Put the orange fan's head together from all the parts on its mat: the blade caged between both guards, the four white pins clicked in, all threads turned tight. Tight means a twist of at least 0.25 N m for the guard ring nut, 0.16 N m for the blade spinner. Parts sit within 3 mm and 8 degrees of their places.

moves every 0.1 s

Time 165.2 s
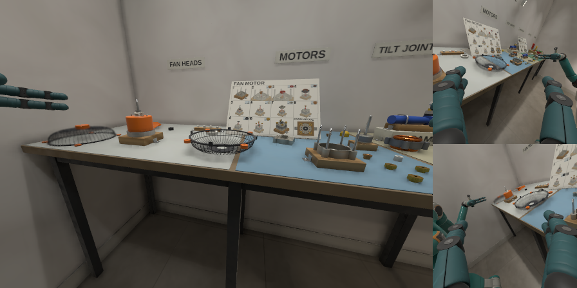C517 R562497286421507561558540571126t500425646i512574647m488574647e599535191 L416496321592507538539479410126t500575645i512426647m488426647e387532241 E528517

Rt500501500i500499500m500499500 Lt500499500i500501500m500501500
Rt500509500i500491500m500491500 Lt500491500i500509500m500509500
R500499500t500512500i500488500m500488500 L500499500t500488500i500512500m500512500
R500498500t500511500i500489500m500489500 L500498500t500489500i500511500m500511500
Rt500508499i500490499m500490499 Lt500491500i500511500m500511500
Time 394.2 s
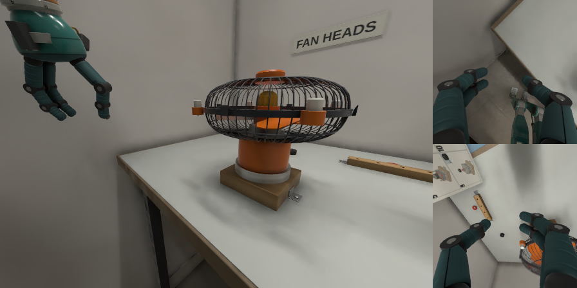C516 R582484293507596526416519450049t500467645i512533647m488533646e631442227 L432503326497596527600502503058t500538646i512463647m488463646e371444270 E515516

done
